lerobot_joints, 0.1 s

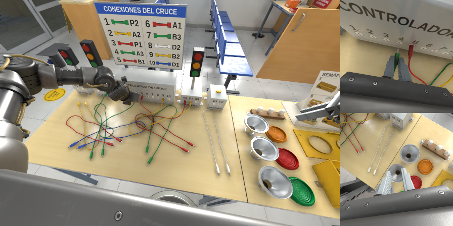R joints 143 71 -124 127 -68 18 -76, 442 -374 297, 30 30 -91, 71 -71 0, 26. L joints 90 44 -114 100 -45 -31 -42, 631 313 60, 55 0 -83, -1 -100 0, 12. Torso joints 728. Base. Camera 125 12 618, 62 10 -78, 16 -99 0
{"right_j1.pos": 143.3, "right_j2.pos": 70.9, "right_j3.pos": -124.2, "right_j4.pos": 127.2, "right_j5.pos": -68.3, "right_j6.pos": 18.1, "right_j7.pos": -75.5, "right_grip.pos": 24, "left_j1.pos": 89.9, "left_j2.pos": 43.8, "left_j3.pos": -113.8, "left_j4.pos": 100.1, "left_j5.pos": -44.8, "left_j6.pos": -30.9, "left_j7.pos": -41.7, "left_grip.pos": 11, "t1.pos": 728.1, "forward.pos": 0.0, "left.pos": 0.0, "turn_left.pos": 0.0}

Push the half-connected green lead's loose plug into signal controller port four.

{"right_j1.pos": 143.2, "right_j2.pos": 70.9, "right_j3.pos": -124.2, "right_j4.pos": 127.1, "right_j5.pos": -68.3, "right_j6.pos": 18.1, "right_j7.pos": -75.6, "right_grip.pos": 24, "left_j1.pos": 89.8, "left_j2.pos": 43.4, "left_j3.pos": -113.7, "left_j4.pos": 98.8, "left_j5.pos": -44.6, "left_j6.pos": -30.3, "left_j7.pos": -42.3, "left_grip.pos": 0, "t1.pos": 728.1, "forward.pos": -0.1, "left.pos": 0.0, "turn_left.pos": 0.0}
